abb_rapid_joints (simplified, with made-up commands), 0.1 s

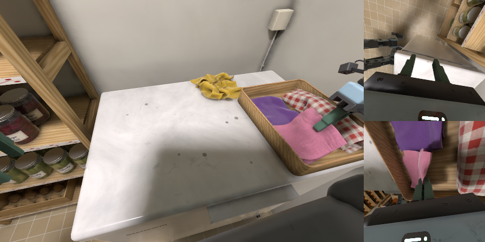R joints 130 98 -87 115 110 -93 23, 362 -459 80, 2 30 -96, -5 -95 -30, 2. L joints 143 59 -93 122 -73 97 -26, 419 262 132, 0 1 -100, 100 0 0, 44. Torso joints 341. Base. Camera 212 -21 390, 65 -18 -74, -26 -96 0
T_ROB_R: MoveAbsJ [129.7,97.6,-87.2,115.4,109.6,-93.2,22.9], v10, fine, tool0;
T_ROB_R: g_MoveTo 2.5;
T_ROB_L: MoveAbsJ [143.1,58.7,-93.3,122.1,-72.7,97.3,-25.9], v10, fine, tool0;
T_ROB_L: g_MoveTo 44.0;
Set_torso [341.4];
Set_base [0.0,0.0,0.0];

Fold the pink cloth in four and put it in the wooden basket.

T_ROB_R: MoveAbsJ [129.5,97.7,-87.4,115.1,109.4,-93.0,22.3], v20, fine, tool0;
T_ROB_R: g_MoveTo 0.0;
Set_base [0.0,-0.1,0.0];
